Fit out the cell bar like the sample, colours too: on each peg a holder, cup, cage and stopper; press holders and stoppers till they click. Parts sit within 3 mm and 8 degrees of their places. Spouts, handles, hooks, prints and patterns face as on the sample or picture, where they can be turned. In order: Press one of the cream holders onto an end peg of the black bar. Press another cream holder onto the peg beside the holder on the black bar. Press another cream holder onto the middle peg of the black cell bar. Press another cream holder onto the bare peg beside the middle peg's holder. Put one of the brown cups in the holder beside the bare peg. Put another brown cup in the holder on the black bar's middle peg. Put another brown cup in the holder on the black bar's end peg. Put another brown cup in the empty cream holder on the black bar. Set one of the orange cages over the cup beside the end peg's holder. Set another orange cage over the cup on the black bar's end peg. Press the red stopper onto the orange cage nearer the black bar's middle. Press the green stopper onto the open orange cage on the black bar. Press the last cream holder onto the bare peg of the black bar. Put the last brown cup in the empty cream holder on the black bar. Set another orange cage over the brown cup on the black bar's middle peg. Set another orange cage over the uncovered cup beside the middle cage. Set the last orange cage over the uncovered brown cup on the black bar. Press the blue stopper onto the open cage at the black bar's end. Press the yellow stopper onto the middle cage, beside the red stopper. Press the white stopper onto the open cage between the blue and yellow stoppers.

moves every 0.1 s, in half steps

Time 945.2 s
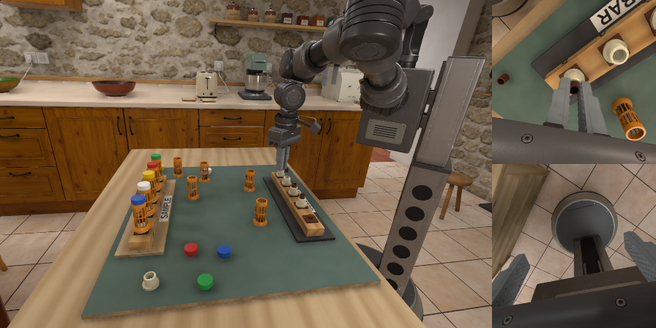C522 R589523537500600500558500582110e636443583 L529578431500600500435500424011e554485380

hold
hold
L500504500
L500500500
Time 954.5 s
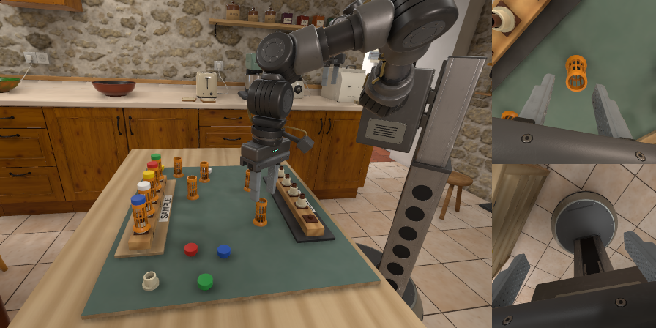C522 R589523537500600500558500582110e636442584 L512574380500600500429501430045e569479375

hold
L498512499
L498526496
L498534496
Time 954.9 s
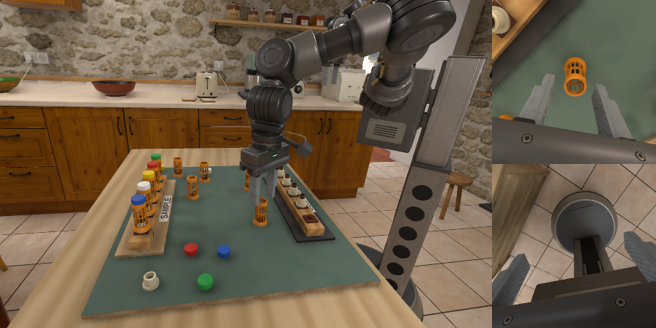C522 R589523537500600500558500582110e636442584 L511577379500600500429501429045e568480375

L498532499
L500524500
L502516501
hold
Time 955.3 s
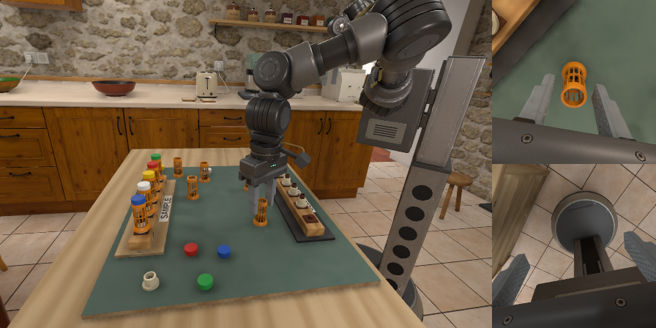C522 R589523537500600500558500582110e636442584 L511582379500600500429501430045e566484374

hold
hold
L500500500500500500477
hold
hold
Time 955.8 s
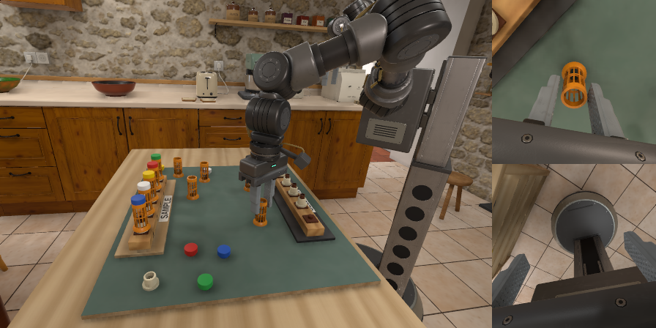C522 R589523537500600500558500582110e636442584 L511582379500600500429501430026e566484374

hold
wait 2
L502492501500500500496
L502478504
L510462520
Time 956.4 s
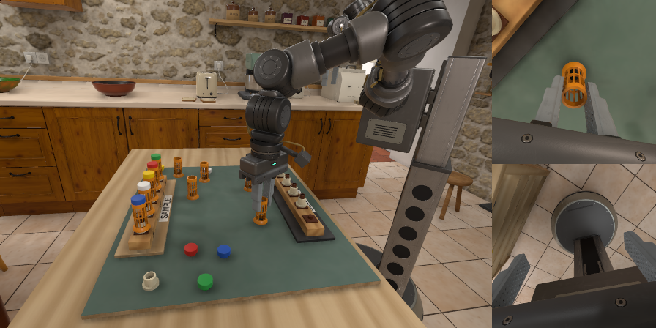C522 R589523537500600500558500582110e636442584 L511580379500600500429501430025e567482374

R502500501 L525448545
L540442568
L548448584
L553458595e526466511
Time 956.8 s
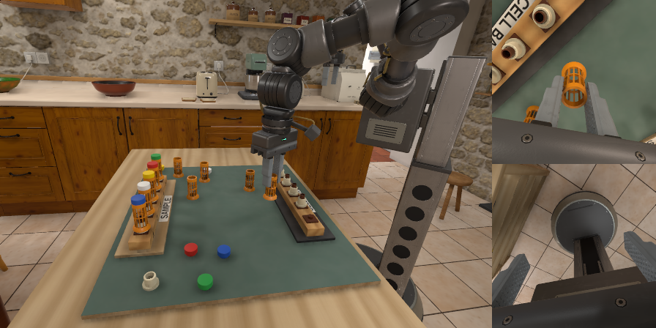C522 R589523537500600500558500582110e636442584 L518569392500600500429500430025e573475375

L553468597
L549478589
L545484581
L535494562
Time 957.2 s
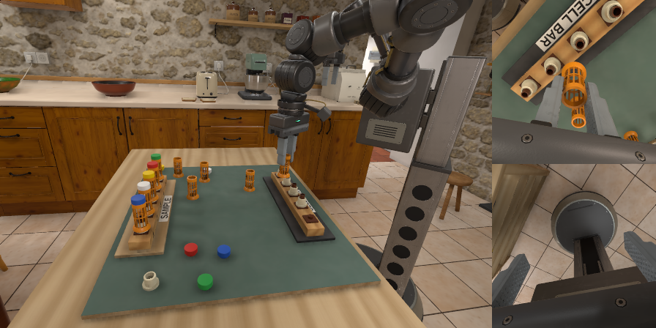C522 R589523537500600500558500582110e636442584 L529564411500600499429500430025e575471378

L522502541
L512506521
hold
hold
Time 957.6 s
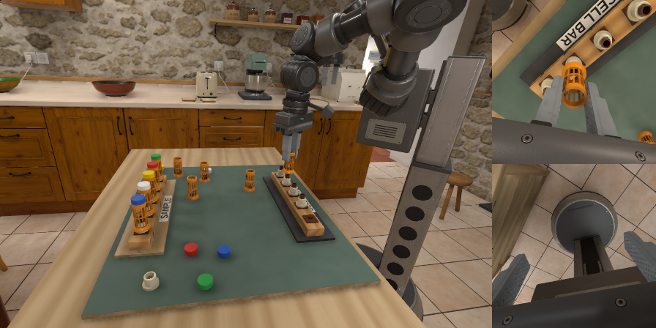C522 R589523537500600500558500582110e636442584 L532564416500600500429500430025e574471378

hold
hold
L499512502
L499524502
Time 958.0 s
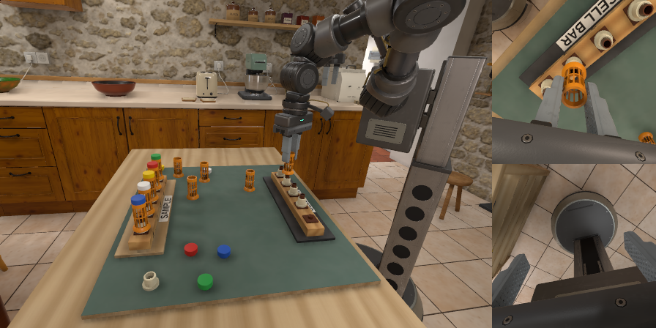C522 R589523537500600500558500582110e636442584 L532566416500600500429500430025e574471378

L502530501
L500528500
L502526501
L500522500
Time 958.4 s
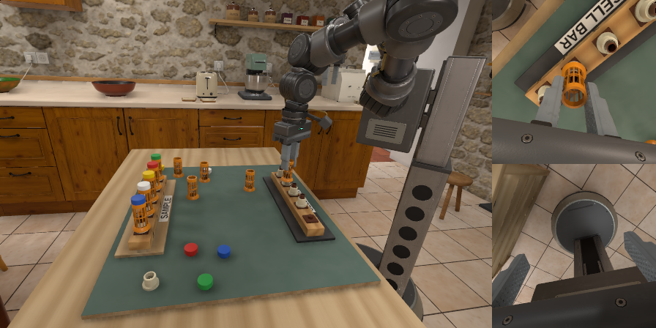C522 R589523537500600500558500582110e636442584 L532571416500600500429500429025e571475377

L500522500
L500522500500500500500
hold
hold
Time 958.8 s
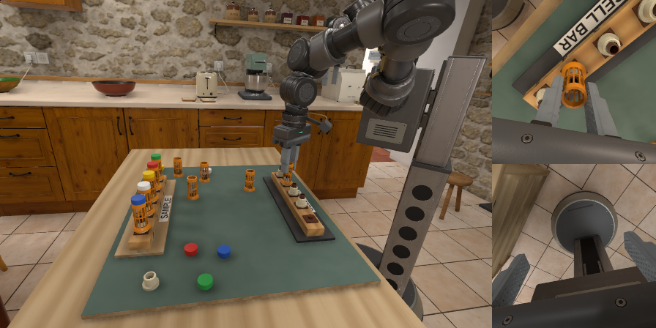C522 R589523537500600500558500582110e636442584 L532573416500600500429500429025e570476376

L500504500
L500500500
hold
hold
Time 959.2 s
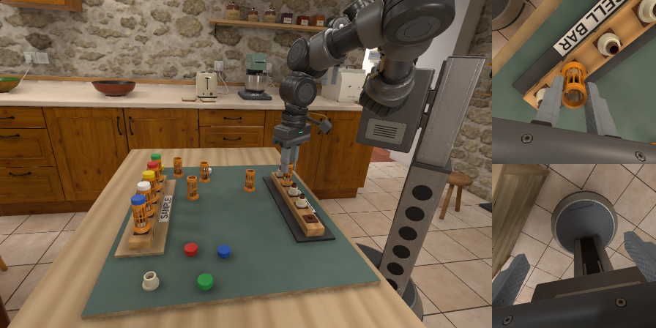C522 R589523537500600500558500582110e636442584 L532573416500600500429500429025e570476376

hold
L500498500500500500520
hold
hold
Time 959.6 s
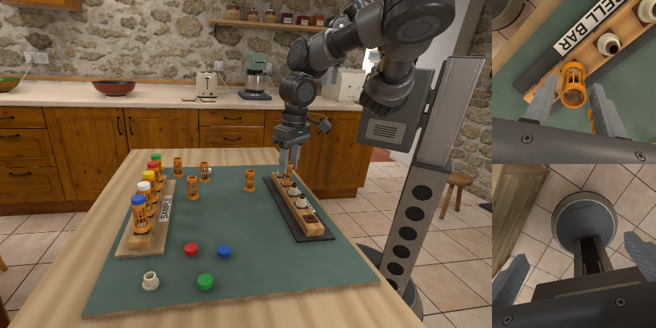C522 R589523537500600500558500582110e636442584 L532573416500600500429500429045e570476376

hold
hold
hold
L500494500
L500484500
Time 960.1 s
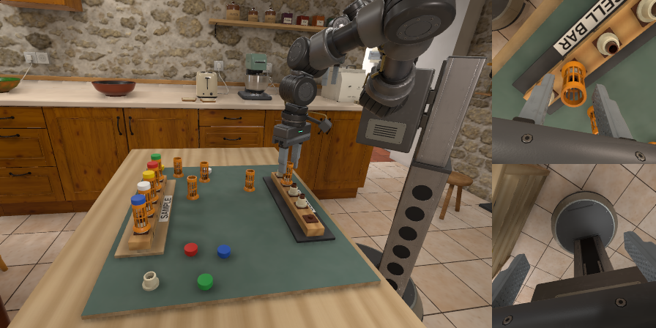C522 R589523537500600500558500582110e636442584 L532572416500600500429500429045e570476376

L497468500
L490456503
L472460505
L444480509
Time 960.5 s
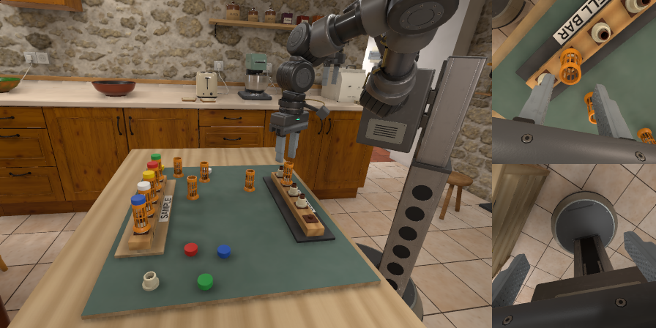C522 R589523537500600500558500582110e636442584 L528564417500600500429500429045e572471379

L422504513
L411524515
L417534512
L434536509
